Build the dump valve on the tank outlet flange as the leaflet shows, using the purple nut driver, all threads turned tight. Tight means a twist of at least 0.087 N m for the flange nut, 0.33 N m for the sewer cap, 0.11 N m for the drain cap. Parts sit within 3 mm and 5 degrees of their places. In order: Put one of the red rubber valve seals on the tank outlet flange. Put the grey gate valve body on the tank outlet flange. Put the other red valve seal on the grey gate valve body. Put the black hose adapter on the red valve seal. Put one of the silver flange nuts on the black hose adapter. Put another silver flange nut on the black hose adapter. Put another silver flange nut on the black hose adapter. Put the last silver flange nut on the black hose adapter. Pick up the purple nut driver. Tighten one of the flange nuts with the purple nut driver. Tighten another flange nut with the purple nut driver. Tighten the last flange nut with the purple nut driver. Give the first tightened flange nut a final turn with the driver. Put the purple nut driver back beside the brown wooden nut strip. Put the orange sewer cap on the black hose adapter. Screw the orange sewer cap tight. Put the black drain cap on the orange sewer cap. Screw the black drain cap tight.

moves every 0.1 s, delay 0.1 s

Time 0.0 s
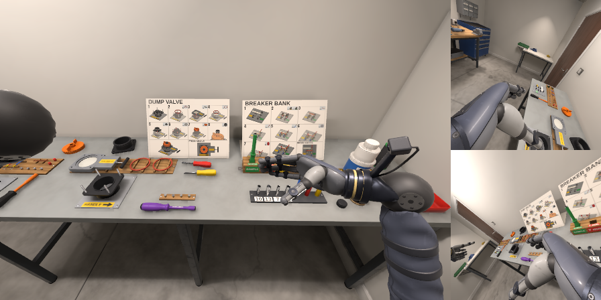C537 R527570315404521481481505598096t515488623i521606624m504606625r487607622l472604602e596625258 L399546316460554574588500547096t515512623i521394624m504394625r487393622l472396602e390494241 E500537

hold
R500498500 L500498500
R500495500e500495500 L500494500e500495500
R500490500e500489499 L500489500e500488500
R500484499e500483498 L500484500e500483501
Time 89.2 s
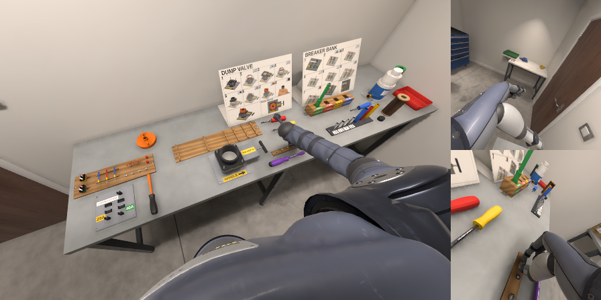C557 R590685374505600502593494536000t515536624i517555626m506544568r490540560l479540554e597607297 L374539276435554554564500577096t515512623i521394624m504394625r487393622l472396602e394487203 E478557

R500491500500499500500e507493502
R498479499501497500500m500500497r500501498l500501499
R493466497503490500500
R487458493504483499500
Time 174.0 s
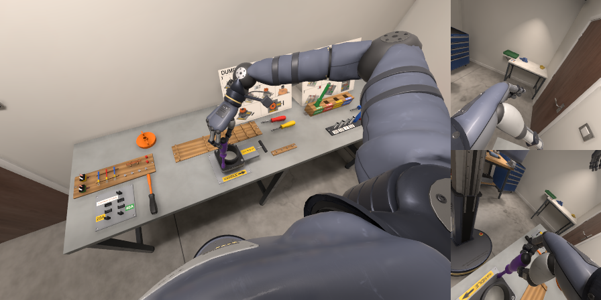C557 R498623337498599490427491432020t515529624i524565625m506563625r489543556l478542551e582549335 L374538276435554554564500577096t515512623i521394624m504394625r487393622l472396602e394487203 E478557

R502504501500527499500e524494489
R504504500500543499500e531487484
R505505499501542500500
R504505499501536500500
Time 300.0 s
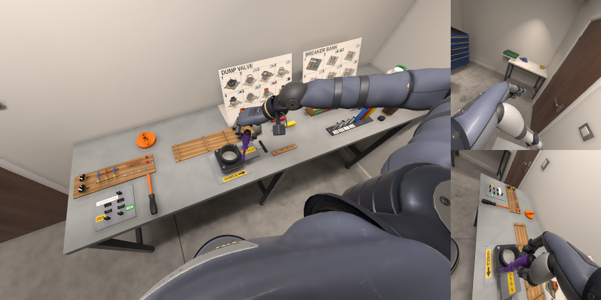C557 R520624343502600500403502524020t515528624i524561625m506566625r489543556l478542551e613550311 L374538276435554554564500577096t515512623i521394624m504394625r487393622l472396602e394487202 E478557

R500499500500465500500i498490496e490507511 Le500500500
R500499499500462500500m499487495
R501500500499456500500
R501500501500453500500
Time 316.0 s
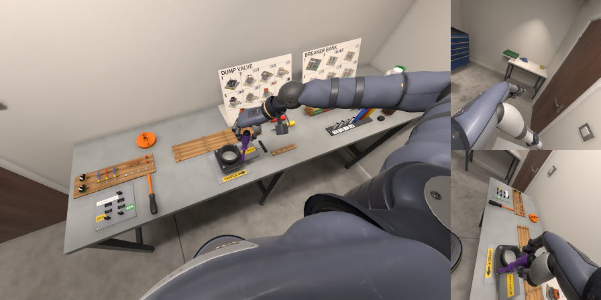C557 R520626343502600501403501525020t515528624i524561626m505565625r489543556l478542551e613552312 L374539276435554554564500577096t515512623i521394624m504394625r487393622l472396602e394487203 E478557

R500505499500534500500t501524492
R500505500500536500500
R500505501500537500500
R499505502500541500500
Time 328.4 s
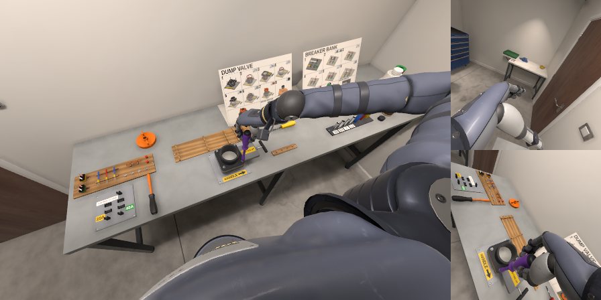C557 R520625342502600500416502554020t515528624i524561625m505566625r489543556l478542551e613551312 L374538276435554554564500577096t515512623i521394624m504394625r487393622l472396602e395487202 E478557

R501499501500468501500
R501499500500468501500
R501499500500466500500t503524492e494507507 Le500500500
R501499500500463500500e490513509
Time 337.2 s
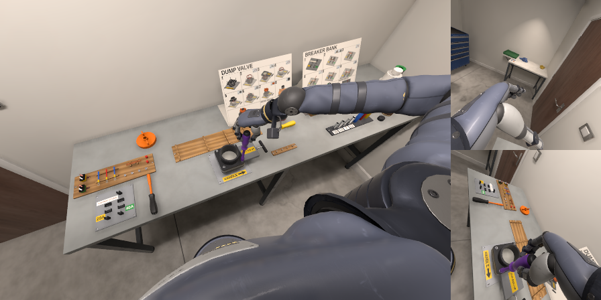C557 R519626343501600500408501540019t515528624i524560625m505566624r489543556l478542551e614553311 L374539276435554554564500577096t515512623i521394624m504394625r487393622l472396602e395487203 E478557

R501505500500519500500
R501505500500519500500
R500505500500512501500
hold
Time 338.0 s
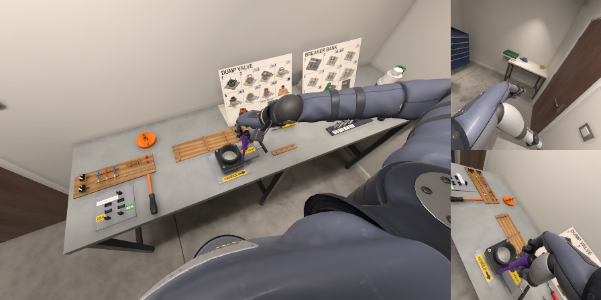C557 R519626343501600500425501566019t514528624i524560625m505566624r489543556l478542551e613555312 L374539276435554554564500577096t515512623i521394624m504394625r487393622l472396602e395487203 E478557

R500505500499516500500
R500505500500519500500
R500505500500520500500
R500505500500520500500e490503511
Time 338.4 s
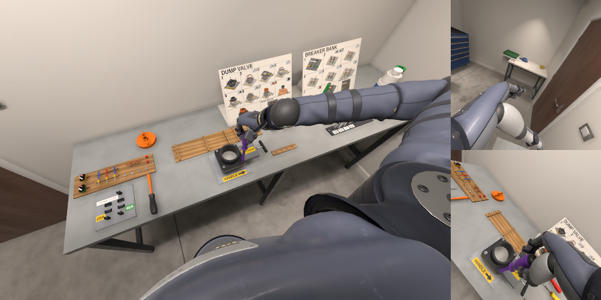C557 R519626344501600500440501580019t514528624i524560625m505566624r489543556l478542551e611556314 L374539276435554554564500577096t515512623i521394624m504394625r487393622l472396602e395487203 E478557

R500505500500519500500
R500505500500519500500
R500505500499520500500
R500505500499520500500
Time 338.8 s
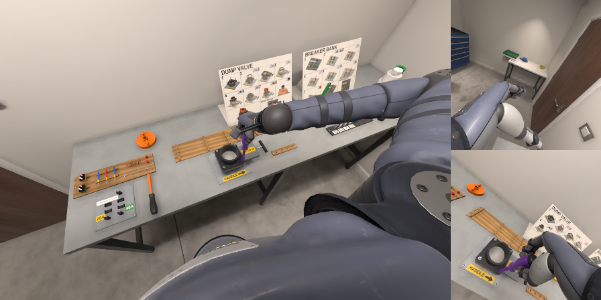C557 R519626344501600500465500594019t514528624i524560625m505566624r489543556l478542551e607558318 L374538276435554554564500577096t515512623i521394624m504394625r487393622l472396602e395487203 E478557

R500505500500518500500
R500505500500511500500
hold
hold
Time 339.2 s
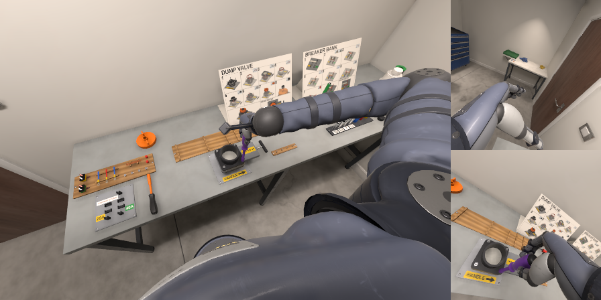C557 R519626344501600500485500599019t514528624i524560625m505566624r489543556l478542551e602560322 L374538276435554554564500577096t515512623i521394624m504394625r487393622l472396602e395487203 E478557

hold
R501505500499509501500
R500505500499516501500
R499505500500519500500
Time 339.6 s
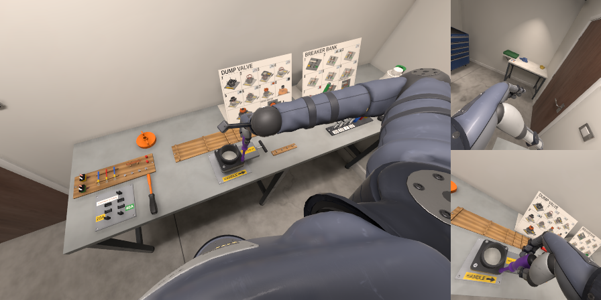C557 R519626344501600499493501600019t514528624i524560625m505566624r489543556l478542551e601560323 L374538276435554554564500577096t515512623i521394624m504394625r487393622l472396602e395487203 E478557

R500505501500519500500e481506511
R500505501500519500500e482504511
R501505501500520500500
R501505500499520500500
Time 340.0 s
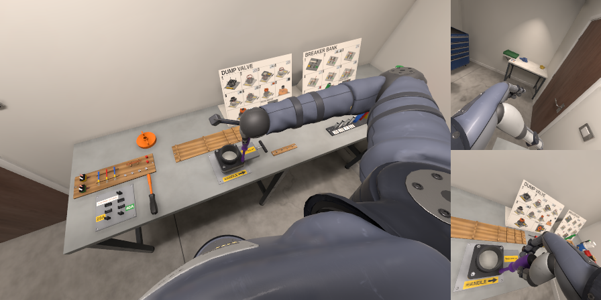C557 R519626344501600499520500598019t514528624i524560625m505566624r489543556l478542551e594563327 L374539276435554554564500577096t515512623i521394624m504394625r487393622l472396602e395487203 E478557

R501505500499519500500
R500505501500519500500
R500505501500518500500t505526491
R500502501500512500500
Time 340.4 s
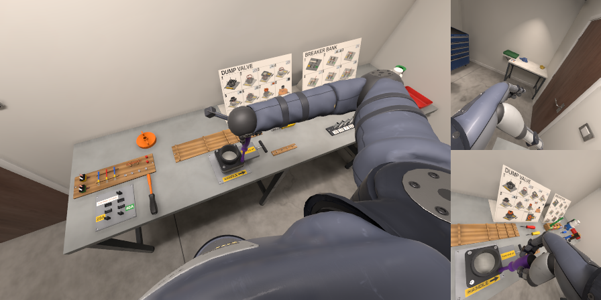C557 R519627344501600499543501590020t515528624i524560625m505566624r489543556l478542551e587566331 L374539276435554554564500577096t515512623i521394624m504394625r487393622l472396602e395487203 E478557

hold
hold
R500501500501512501500e492500504
R500501501501523501500e483494509
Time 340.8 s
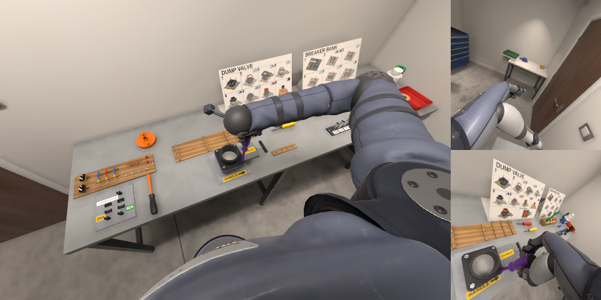C557 R519627344501600498552501585020t515528624i524560625m505566624r489543556l478542551e585567331 L374539276435554554564500577096t515512623i521394624m504394625r487393622l472396602e395487202 E478557

R500501501500528500500e478489511
R500501502500527500500e481489509
R500501501500517500500
hold
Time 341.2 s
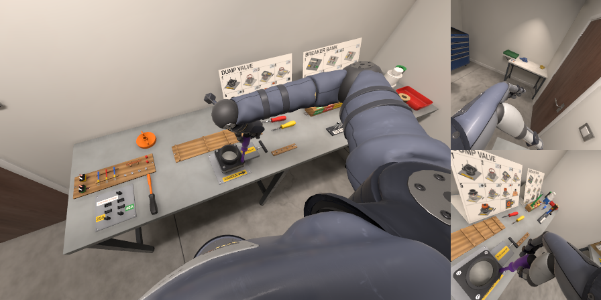C557 R519627344500600499579501561019t515528624i524560625m506566624r489543556l478542551e577564335 L374539276435554554564500577096t515512623i521394624m504394625r487393622l472396602e395487202 E478557

R501501499500502500500
hold
hold
R499495501500499500500t505525491e501493501
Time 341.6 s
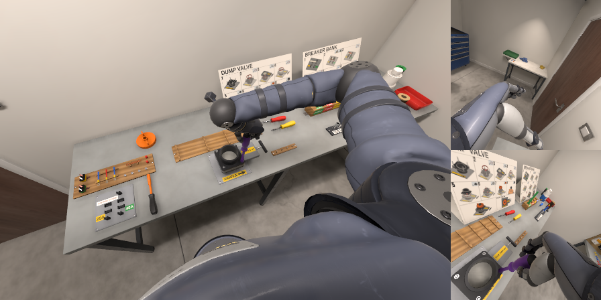C557 R519627344500600499583500556019t515528624i524560625m506566625r489543556l478542551e575564336 L374539276435554554564500577096t515512623i521394624m504394625r487393622l472396602e394487203 E478557

R499490501500494500500e502484502
R499491500500476501500e511477499
R499494498500457501500e525478493
R500498497500448500500t502524492m500487495
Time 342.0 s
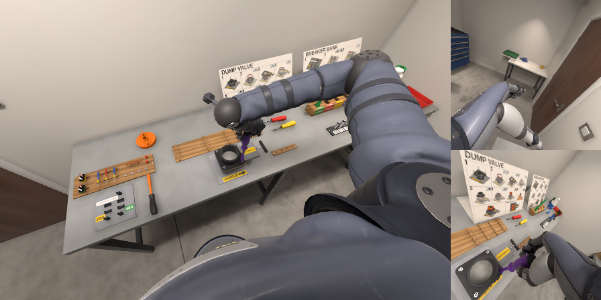C558 R519625344500600499567501574020t517528624i524560625m505565625r489543556l478542551e578558335 L374539276435554554564500577096t515512623i521394624m504394625r487393622l472396602e395487202 E478557

R501499497500446500500
R501500498500446500500
R500500498500446501500
R500500498500447501500
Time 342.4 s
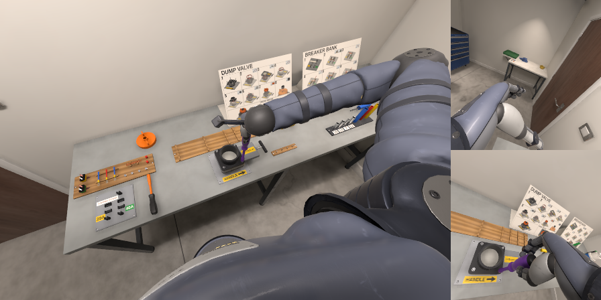C557 R519625344502600499495502600020t517528624i524560625m505565625r489543556l478542551e594553328 L374539276435554554564500577096t515512623i521394624m504394625r487393622l472396602e395487202 E478557

R501499498500448501500
R501499498500453501500
R501498499500460501500t501523492
R501499500500464501500e509491490 Le500501500
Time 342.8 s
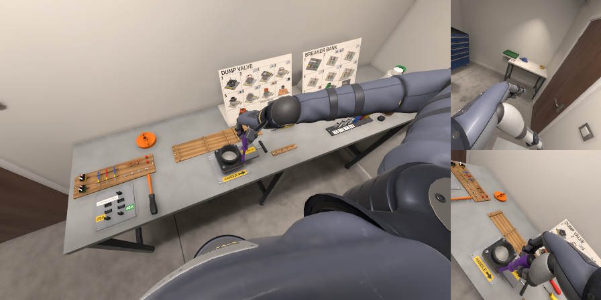C557 R519625343502600499430502571020t517528624i524560625m505565625r489543556l478542551e610551314 L374539276435554554564500577096t515512623i521394624m504394625r487393622l472396602e394487203 E478557

R501500501500466501500
R501499501500468501500
R501499500500469500500
R501499500500468500500e497506505
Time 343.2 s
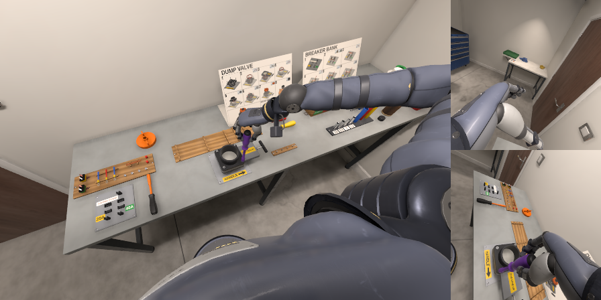C557 R520625343502600500407502536020t516528624i524560625m505565625r489543556l478542551e613548312 L374539276435554554564500577096t515512623i521394624m504394625r487393622l472396602e395487202 E478557

R501500500499466500500e494512508
R501500499499464501500e491515509 Le499501500
R501499500500460501500
R501500500500453500500
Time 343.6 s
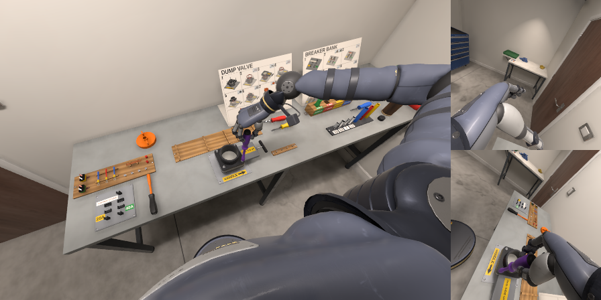C557 R520625343501600501402501480020t516528624i524560625m505565625r489543556l478542551e610551315 L374538276435554554564500577096t515512623i521394624m504394625r487393622l472396602e394487202 E478557

R500502501500458500500
R500507500500476500500
R500509500t500523492
R501506499
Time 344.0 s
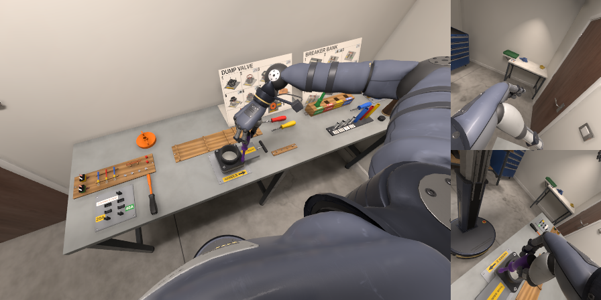C557 R521626343500600501422501438020t516528624i524560625m505565625r489543556l478542551e602554322 L374539276435554554564500577096t515512623i521394624m504394625r487393622l472396602e395487202 E478557

hold
Rt501525491
hold
R501505501499504499500
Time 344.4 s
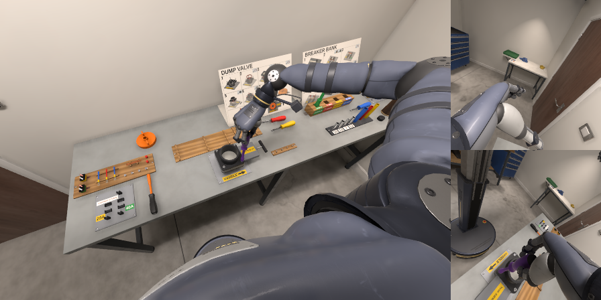C557 R520626343500600502422501438020t515528624i524560625m505565625r489543556l478542551e601555323 L374539276435554554564500577096t515512623i521394624m504394625r487393622l472396602e394487203 E478557

R501505500499511499500
R501505500500517500500m500486494
R501505499500519500500
R501504499500519500500
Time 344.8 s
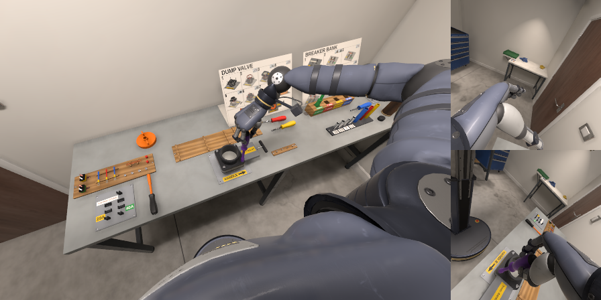C557 R520626343500600501414501449019t513528624i524560625m506566625r489543556l478542551e604555321 L374539276435554554564500577096t515512623i521394624m504394625r487393622l472396602e395487203 E478557

R501504500500520500500t506525492
R500503501500520499500
R500503500500520499500t510525492m500484494e509494492
R500504500500520499500
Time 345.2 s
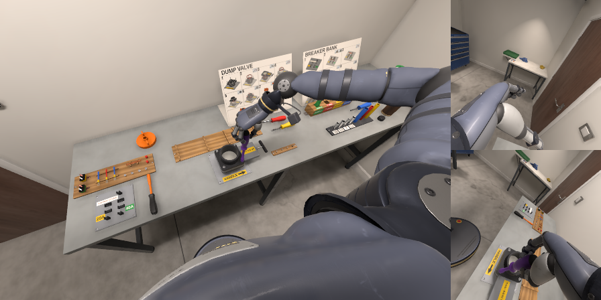C557 R520627343501600501403501474019t509528623i524558625m506567625r489543556l478542551e608554317 L374539276435554554564500577096t515512623i521394624m504394625r487393622l472396602e394487203 E478557

R501504500500520500500t512525492i498493498
R501503499500517500500
hold
Rt512525492m498485494
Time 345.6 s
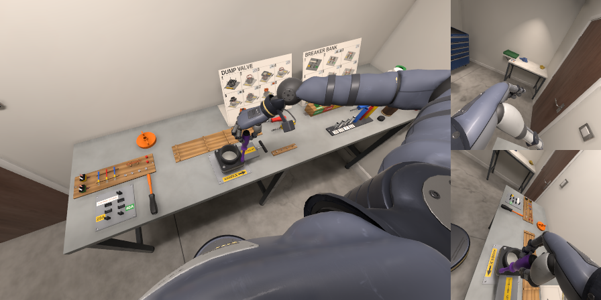C557 R520627343501600501400501501019t510528623i524558625m507567625r489543556l478542551e611553314 L374539276435554554564500577096t515512623i521394624m504394625r487393622l472396602e394487203 E478557

hold
Rt513524492i498494497
hold
R501502500500505500500t503522492i499494498m500484494
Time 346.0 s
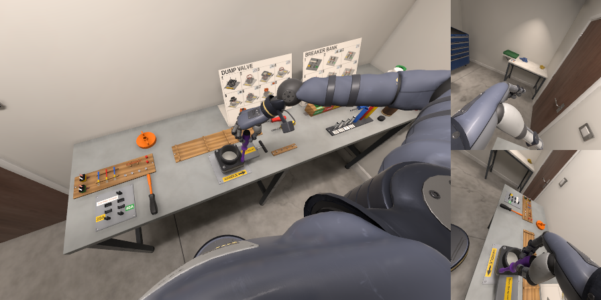C557 R520627343501600501400501502008t521536622i522555623m506563623r489543556l478542551e612553313 L374539276435554554564500577096t515512623i521394624m504394625r487393622l472396602e395487202 E478557

R500501500500512500500t496509497i500494498m500496500
R500500500500517500500t495505499i500495499m500501503
R499500500500516500500t495489504i501504501m500509505r501497510l501498509
Rt496488505i501506502m501508505
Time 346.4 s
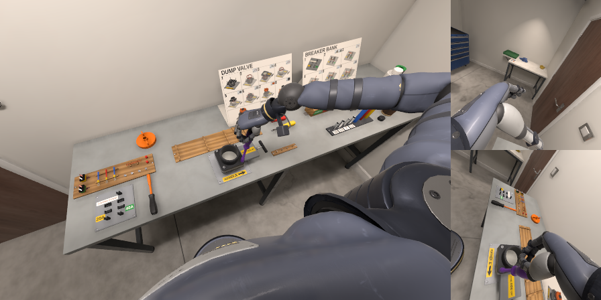C557 R520628343501600500402501520000t518545620i523555624m506553622r490543556l478541551e613553312 L374539276435554554564500577096t515512623i521394624m504394625r487393622l472396602e394487202 E478557

Rm501506503
Rm500502501
R500500500r499500502
Ri500499500r499500503
Rt500492500i500508500m500508500
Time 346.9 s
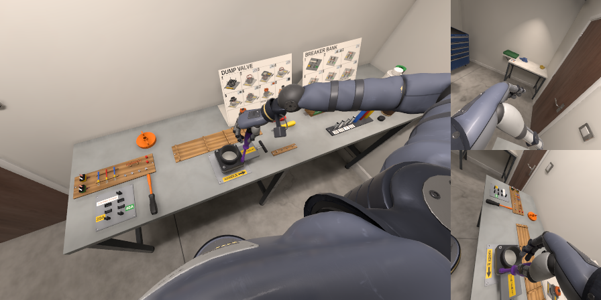C557 R520627343501600500403501524013t515533625i524561626m506561625r490540565l479540560e613553312 L374539276435554554564500577096t515512623i521394624m504394625r487393622l472396602e394487202 E478557

Rt500484500i499515500m500516500
Rt500483500i499516500m500517500
Ri500511500
Rm500504500
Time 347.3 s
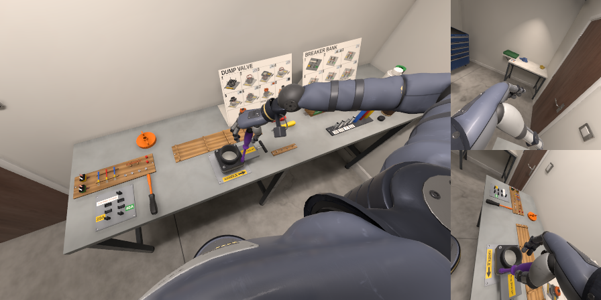C557 R520627343501600501403501524044t515517625i523576626m506577626r490540566l479540560e613553312 L374539276435554554564500577096t515512623i521394624m504394625r487393622l472396602e394487203 E478557

hold
Rr501500502
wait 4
R501494500t500498500i500503500m500503500
R501486500500501500500r499500501
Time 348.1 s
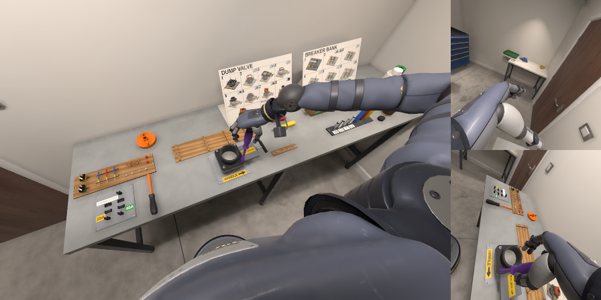C557 R520627343501600501403501524050t515514625i524579626m506579626r491540566l479540560e613553312 L374539276435554554564500577096t515512623i521394624m504394625r487393622l472396602e394487203 E478557

R500481501500508501500m500502500
R501481501500516501500r500500499
R502483503500522500500
R505487506500524500500r500500499
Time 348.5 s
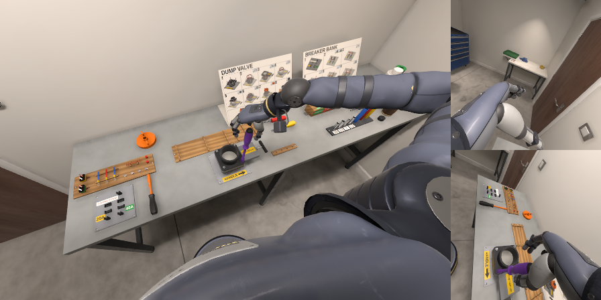C557 R520621343501600500405501531054t515512625i524582626m506582626r490540567l479540560e615551309 L374539276435554554564500577096t515512623i521394624m504394625r487393622l472396602e394487202 E478557

R506491509500525501500
R508494509500523501500
R507496508500517500500
R505498506500511500500
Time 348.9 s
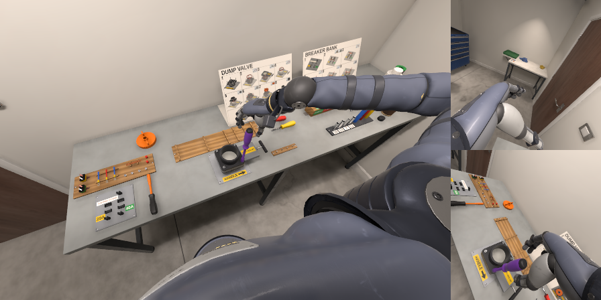C557 R522616346500600500424500565055t515512625i524582626m506582626r490540566l479540560e617551307 L374539276435554554564500577096t515512623i521394624m504394625r487393622l472396602e394487202 E478557

R502506503499506500500
R500514501
R499519499
R500521499
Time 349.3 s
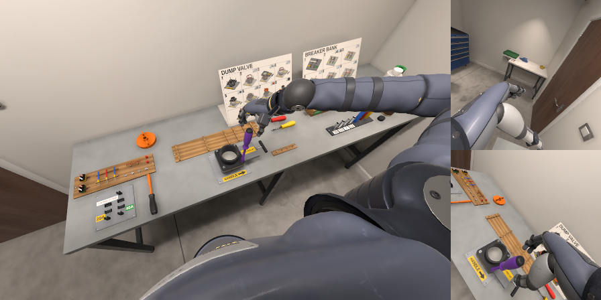C557 R524617348500600499432500573055t515512625i524582626m506582626r490540566l479540560e616552308 L374539276435554554564500577096t515512623i521394624m504394625r487393622l472396602e394487203 E478557

R500519499
R500516499
R500509500
R500503500
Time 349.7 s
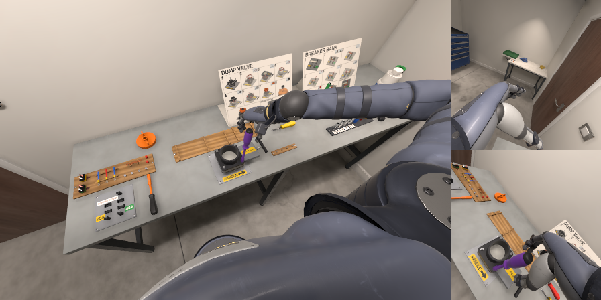C557 R524625347500600499432500573055t515512625i524582626m506582626r490540566l479540560e615554309 L374539276435554554564500577096t515512623i521394624m504394625r487393622l472396602e394487202 E478557

hold
hold
R500500500t500505500i500495500m500495500
hold
Ri500495500m500495500
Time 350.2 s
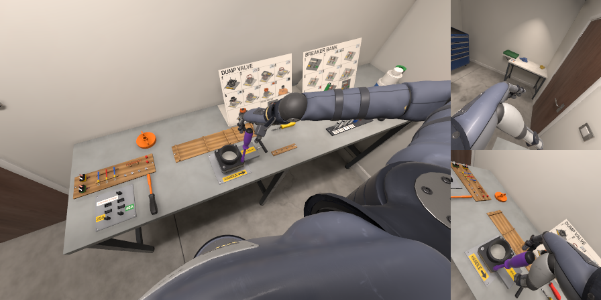C557 R524627348500600499431500573049t515515625i524579626m506579626r490540566l479540560e615555309 L374539276435554554564500577096t515512623i521394624m504394625r487393622l472396602e394487202 E478557

Rt500504500i500494500m500495500
Rt500504500i500494500m500495500
Rt500504500i500494500m500495500
Rt500505500i500494500m500495500
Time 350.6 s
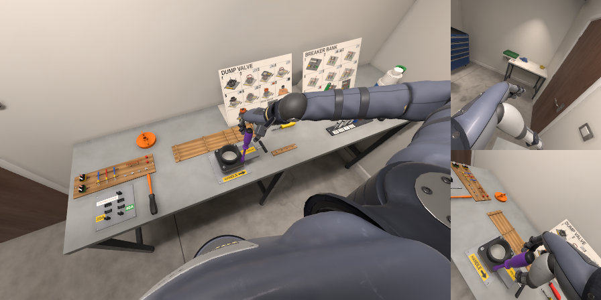C557 R524627348500600499431500573038t515520625i524572626m506573626r490540566l479540560e615555309 L374539276435554554564500577096t515512623i521394624m504394625r487393622l472396602e394487202 E478557

Rt500505500i500493500m500495500
Rt500506500i500493500m500494500
Rt500506500i500493500m500494500
Rt500501499i500499499m500494499
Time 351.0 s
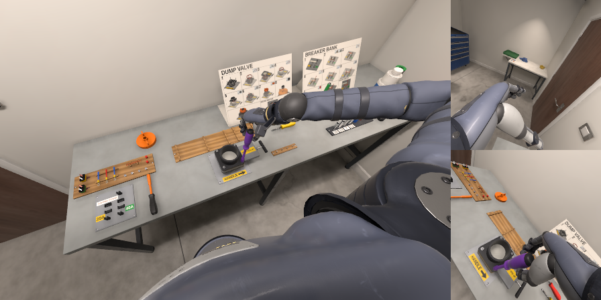C557 R524627348500600499431500573028t515524625i524566626m506567626r490540566l479540560e615555309 L374539276435554554564500577096t515512623i521394624m504394625r487393622l472396602e394487202 E478557

Rm500494500
Rm500495500
Rt500505499i499497499m500500499
Rt501512498i499494499m500499498r500501498l500500498
Rt501516497i499493499m500496498r500500497
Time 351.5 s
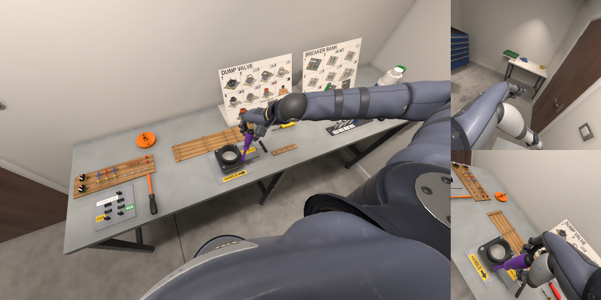C557 R524627348500600499431500573025t515523624i524565625m506560626r490540566l479540560e615555309 L374539276435554554564500577096t515512623i521394624m504394625r487393622l472396602e394487202 E478557

Rt501513497i499492498m500495498r500500497l501500497
Rt501512497m500494498r500500497
Rt501512497i498491497r500500497l501500498
Rt501513497r500500497l500500498
